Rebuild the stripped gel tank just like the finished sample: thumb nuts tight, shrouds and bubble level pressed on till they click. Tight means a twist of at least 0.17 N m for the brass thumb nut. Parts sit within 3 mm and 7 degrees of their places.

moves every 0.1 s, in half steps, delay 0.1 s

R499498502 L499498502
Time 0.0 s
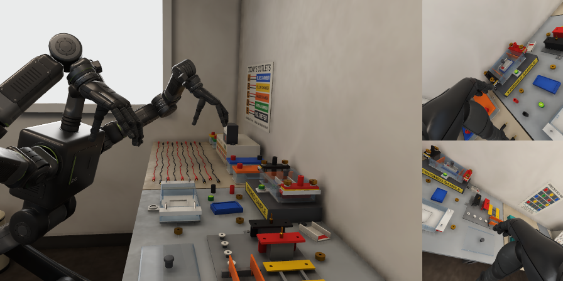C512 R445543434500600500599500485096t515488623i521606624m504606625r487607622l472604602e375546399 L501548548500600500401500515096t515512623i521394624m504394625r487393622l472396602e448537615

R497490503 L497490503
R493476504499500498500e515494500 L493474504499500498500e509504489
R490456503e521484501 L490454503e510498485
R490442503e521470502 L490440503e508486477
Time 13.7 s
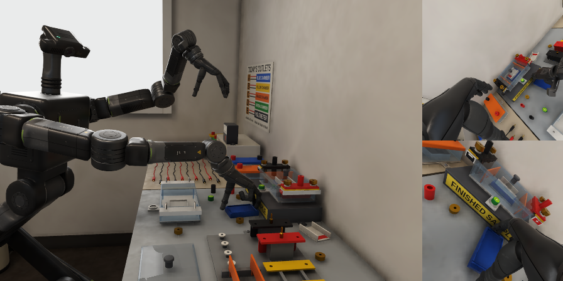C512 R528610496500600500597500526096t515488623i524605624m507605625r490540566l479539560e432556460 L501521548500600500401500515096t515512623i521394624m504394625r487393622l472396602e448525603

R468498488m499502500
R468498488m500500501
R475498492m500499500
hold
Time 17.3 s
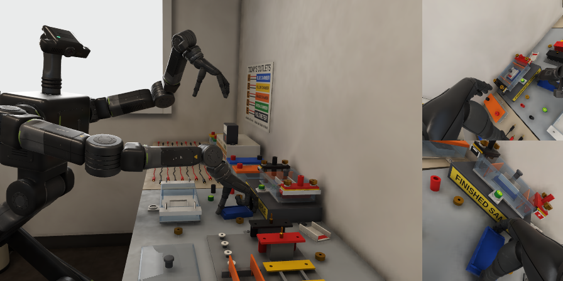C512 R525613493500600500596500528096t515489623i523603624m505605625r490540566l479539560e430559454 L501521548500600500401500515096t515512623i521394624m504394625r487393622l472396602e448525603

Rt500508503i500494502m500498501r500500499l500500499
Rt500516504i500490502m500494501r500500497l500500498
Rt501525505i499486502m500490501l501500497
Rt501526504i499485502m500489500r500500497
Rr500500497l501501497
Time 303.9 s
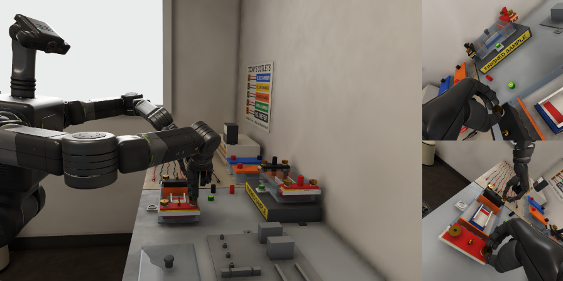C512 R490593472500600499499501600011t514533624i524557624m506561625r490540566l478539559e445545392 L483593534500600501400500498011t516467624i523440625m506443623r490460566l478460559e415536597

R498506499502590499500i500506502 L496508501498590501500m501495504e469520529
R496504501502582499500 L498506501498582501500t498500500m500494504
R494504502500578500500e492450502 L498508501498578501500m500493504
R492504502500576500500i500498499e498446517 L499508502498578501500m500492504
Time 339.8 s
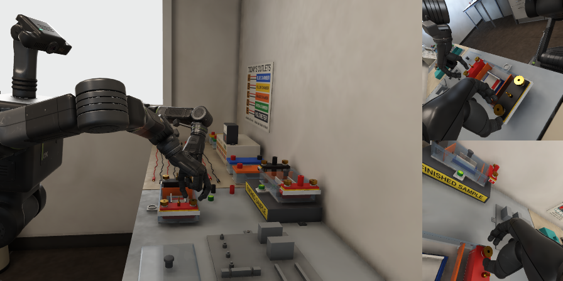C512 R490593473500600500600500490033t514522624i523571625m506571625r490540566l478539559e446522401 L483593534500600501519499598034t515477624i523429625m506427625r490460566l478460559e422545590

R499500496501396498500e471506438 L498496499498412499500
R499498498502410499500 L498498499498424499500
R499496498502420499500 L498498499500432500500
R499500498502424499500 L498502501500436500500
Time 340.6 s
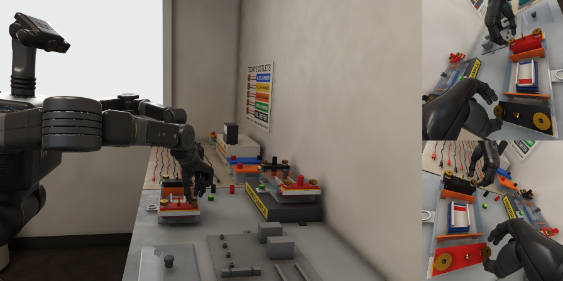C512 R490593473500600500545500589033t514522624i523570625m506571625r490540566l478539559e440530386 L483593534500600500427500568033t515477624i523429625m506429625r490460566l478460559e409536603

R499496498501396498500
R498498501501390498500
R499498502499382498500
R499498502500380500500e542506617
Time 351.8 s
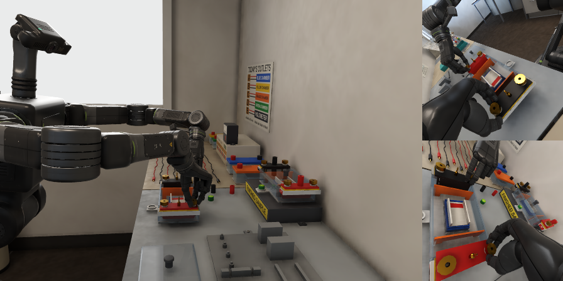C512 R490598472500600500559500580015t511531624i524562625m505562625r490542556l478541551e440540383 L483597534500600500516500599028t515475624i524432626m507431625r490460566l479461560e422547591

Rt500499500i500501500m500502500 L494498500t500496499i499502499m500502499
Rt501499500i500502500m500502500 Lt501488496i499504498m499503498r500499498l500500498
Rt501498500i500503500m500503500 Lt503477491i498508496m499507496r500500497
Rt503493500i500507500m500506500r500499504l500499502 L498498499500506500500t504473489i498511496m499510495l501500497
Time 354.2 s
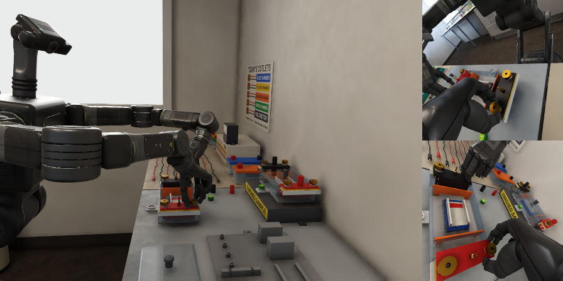C512 R490598472500600500560500580033t515522624i524570625m507571625r490540566l479539559e440540383 L482598534500600500557500582015t516468624i523436625m506440624r490457556l478458551e429547580

Lt498481494i499512497m500505498
Lt499494498i500504499m500502499
Lt500501500i500499500m500499500
Lt500501500
L498498501t500501500i500498500m500498500
Lt500501500i500497500m500497500
Lt500506500i500494500m500493500r500501501l500501501
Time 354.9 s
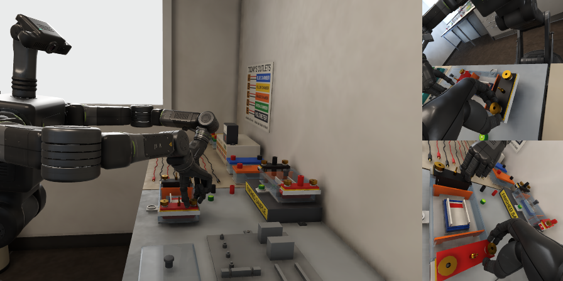C512 R490598472500600500560500580033t515522624i524570625m507571625r490540566l479539559e440540383 L482597534500600500557500582020t515471624i523434625m506438624r490457556l478458551e429547580

Lt500507500m500493501r500501502l500500503
Lt500505500i500497500m500494501r500502506l500501503
Lr500501504l501503504
Lr500502506l501502505
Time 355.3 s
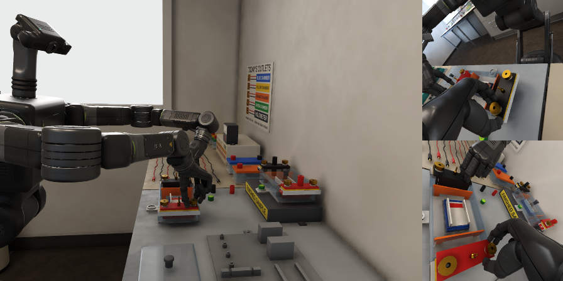C512 R490598472500600500560500580033t515522624i524570625m507571625r490540566l479539559e440540383 L482598534500600500557500582032t515477624i523429625m506430625r490458559l478459554e429547580

Lr500501505l500500503
Ll500499503
Ll501500502
Lr500500501l501500501
Lr500500501l501500501
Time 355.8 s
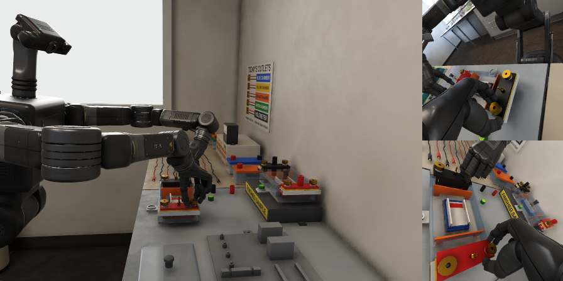C512 R490598472500600500560500580033t515522624i524570625m507571625r490540566l479539559e440540383 L482598534500600500557500582033t515477624i523429625m506430625r490460566l479461559e429547580

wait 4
R498482501e501486502 L496482501
R498466501 L496466501
R498446501 L498446501
R496436501 L498436501
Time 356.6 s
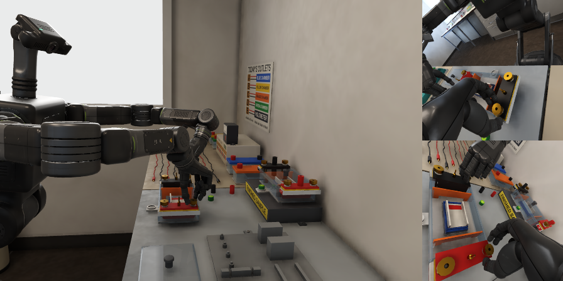C512 R490595472501600500560500580033t515522624i524570625m507571625r490540566l479539559e440538383 L482595534500600500557500582033t515477624i523429625m506430625r490460566l479461560e429546580

R498424499 L498426501
R498426499 L498426501e500460494
R498448501 L498450501
L498476501
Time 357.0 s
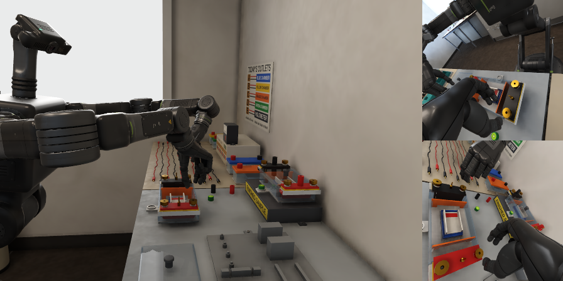C512 R490581472501600500560500580033t515522624i524570625m507571625r490540566l479539559e439533383 L482581534500600500557500582033t515477624i523429625m506430625r490460566l479461560e429540580

hold
hold
R498498501
B501501500
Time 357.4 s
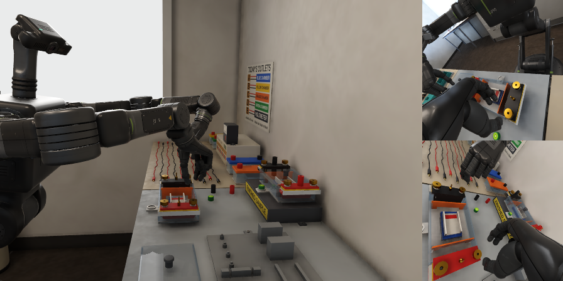C512 R490580472500600500560500580033t515522624i524570625m507571625r490540566l479539559e439532383 L483579534500600500557500582033t515477624i523429625m506430625r490460566l479461560e429538579

B507507499
B518517498
B528526497
L505506511 B533530497
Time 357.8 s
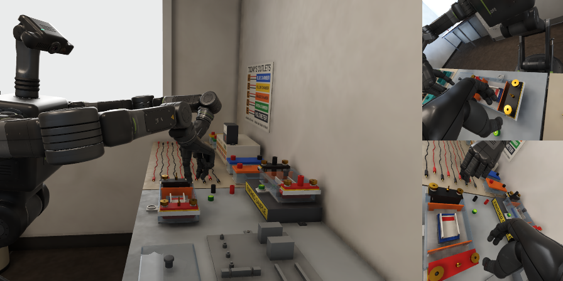C512 R491579474501600501560499580033t515522624i524570625m507571625r490540566l479539559e441532386 L484579536500600500558499582033t515477624i523429625m506430625r490460566l479461560e432538582

B529527497
B518518498
hold
hold
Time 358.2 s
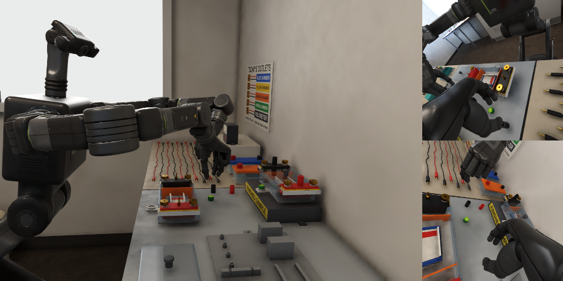C512 R504580488500600499561501580033t515522624i524570625m507571625r490540566l479539559e451532398 L497581550499600499558501581033t515477624i523429625m506430625r490460566l479461560e443538594

hold
hold
hold
hold
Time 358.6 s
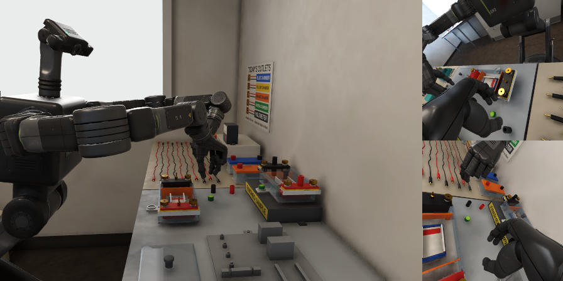C512 R501579485501600500561499579033t515522624i524570625m507571625r490540566l479539559e450532397 L495579547500600500558500581033t515477624i523429625m506430625r490460566l479461560e442538594

hold
hold
hold
hold
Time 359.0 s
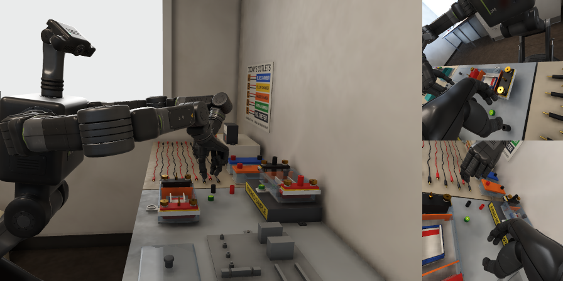C512 R502580486500600500561500580033t515522624i524570625m507571625r490540566l479539559e451532398 L495579548500600500558500581033t515477624i523429625m506430625r490460566l479461560e443538594

hold
R491494465500504500500 L515528496500490500500i500501500
R481488429500506500500 L532556489500482500500
R473484395500510500500 L543580482500474500500
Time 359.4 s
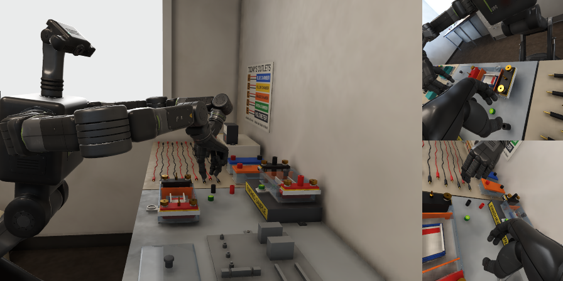C512 R501579483500600500562500579033t515522624i524570625m507571625r490540566l479539559e450532396 L497583548500600500555500583033t515477624i523429625m506430625r490460566l479461560e443538594

R469484386500510500500 L544582480500474500500
R469484380500512500500e417506423 L536578486499478498500
R470482382500512500500 L525566493499486498500
R468482384498512501500 L512550497
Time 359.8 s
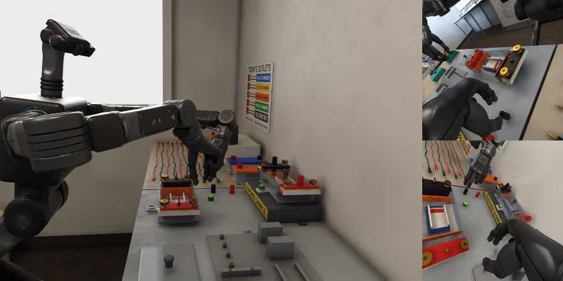C512 R496577461501600501567499574033t515522624i524570625m507571625r490540566l479539559e435534381 L505598544500600500542500591032t515477624i523430625m506430625r490460566l479461560e446547587

R468482382498510501500 L502540499
R470484382499510502500 L498520501
R470484382501512502500 L499506502
R470484384500512500500 L499498502
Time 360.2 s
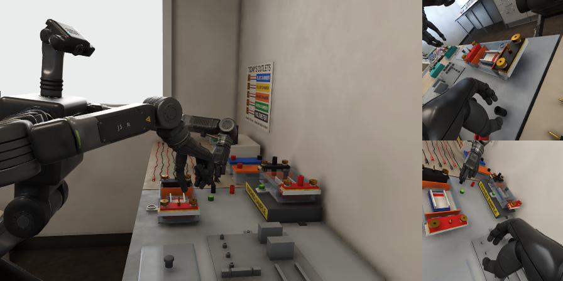C512 R491574440501600500572499570033t515522624i524570625m507571625r490540566l479539559e418538370 L506605544500600500540500592032t515477624i523430625m506430625r490460566l479461560e447551585

R470482384498512501500
R469482388498510501500
R472484396498510501500 L499498502500498500500
R477488415500508500500
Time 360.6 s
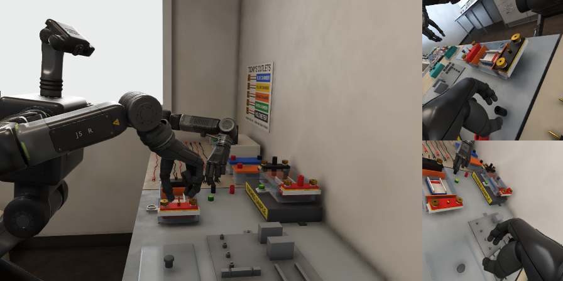C512 R484571415501600500578499563033t515522624i524570625m507571625r490540566l479539559e402542365 L507605544500600500540500592032t515477624i523430625m506430625r490460566l479461560e447551585

R483490436501506502500
R490492463
R496494486498502501500
hold
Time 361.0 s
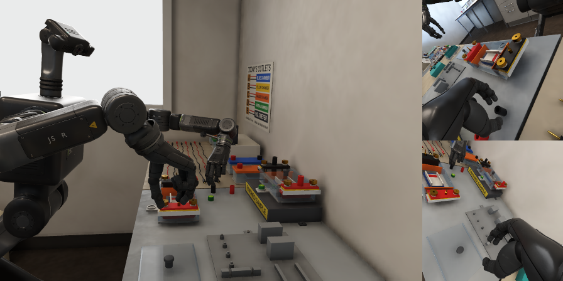C512 R482569404500600501580500560033t515522624i524570625m507571625r490540566l479539559e394544363 L507605544500600500539500592032t515477624i523430625m506430625r490460566l479461560e447551585

hold
R497498503
L496506501t500495500i500505500m500505500e502496499
L496524499502502499500t500489500i500511500m500511500
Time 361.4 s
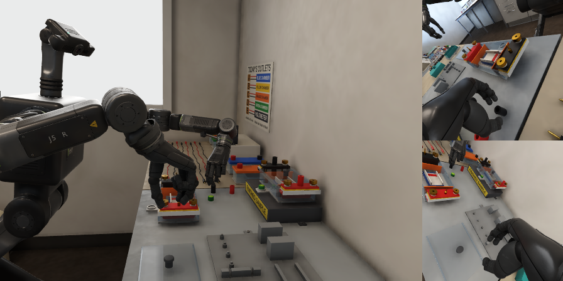C512 R482570404500600500580500560033t515522624i524570625m507571625r490540566l479539559e394544363 L507605544500600500540500592032t515477624i523430625m506430625r490460566l479461560e447551585

L496530499t500489500i500511500m500512500
L498522499t500499500i500501500m500501500
Lt501493499i500504499m500503499r500500499l500500499
Lt501487496i499506498m500505498r500500497l500500497
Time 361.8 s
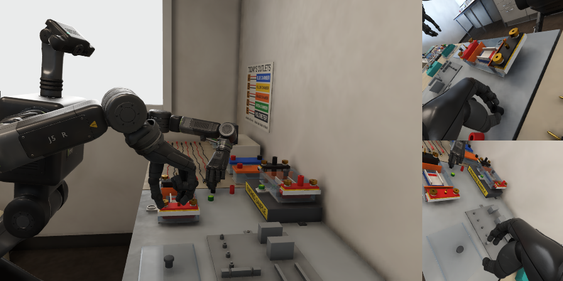C512 R482570404500600500580500560033t515522624i524570625m507571625r490540566l479539559e394544363 L506610544500600501540499591016t515469624i523438626m506438625r490460566l479461560e447553584

Lt502483495i499509497m500509497
Li499508497r500500497
Lt501485495i499509497m499508497r500500497l501499498
Ll501499498
